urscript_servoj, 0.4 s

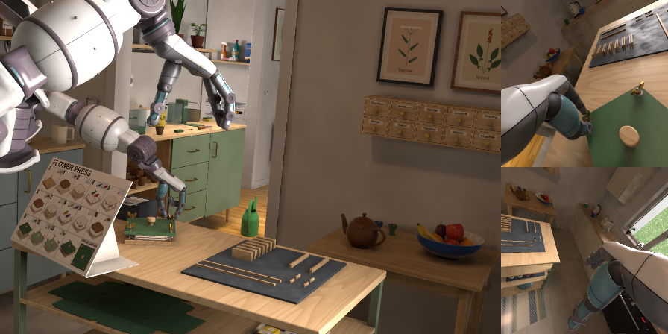R joints 96 105 -40 124 -79 88 -157, 393 -514 532, 1 -1 -100, 100 0 1, 119, tips 21 -14 152, 30 130 154, 6 130 155. L joints 110 83 -119 116 56 -37 39, 591 433 71, -1 0 -100, -98 19 0, 8, tips 21 -37 153, 23 -77 155, 9 -54 93. Torso joints 534. Base. Camera 69 -1783 687, 34 92 -18, 94 -33 8
servoj([1.6690, 1.8345, -0.7046, 2.1686, -1.3790, 1.5275, -2.7315]) # right
rq_move(0) # right
set_thumb([0.021, -0.014, 0.152]) # right
set_index([0.030, 0.130, 0.154]) # right
set_middle([0.006, 0.130, 0.155]) # right
servoj([1.9232, 1.4412, -2.0746, 2.0227, 0.9831, -0.6458, 0.6870]) # left
rq_move(238) # left
set_thumb([0.021, -0.037, 0.153]) # left
set_index([0.023, -0.077, 0.155]) # left
set_middle([0.009, -0.054, 0.093]) # left
set_torso([0.534])
set_base([0.000, 0.000, 0.0000])

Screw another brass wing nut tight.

rq_move(255) # left
set_thumb([0.021, -0.045, 0.154]) # left
set_index([0.024, -0.072, 0.155]) # left
set_base([0.000, 0.000, 0.0001])
